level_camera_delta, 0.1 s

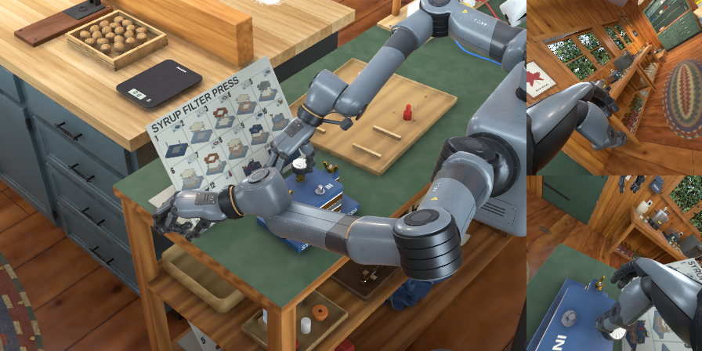R 38 1135 1336, 0 100 0, -87 1 -49, 68, tips 21 0 123, 27 85 124, 6 85 125, -13 40 67. L -196 1023 1040, -46 89 2, 89 46 -8, 40, tips 17 -18 124, 26 -75 125, 6 -75 124, -13 -40 66. Base. Camera 1294, -2 65 76, 100 3 0

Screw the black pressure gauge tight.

R483500499500497501483t495518500i500500500m500500500r500500499 L498502500500500500500t499500500i500500500m500500500r500500500 B500500501
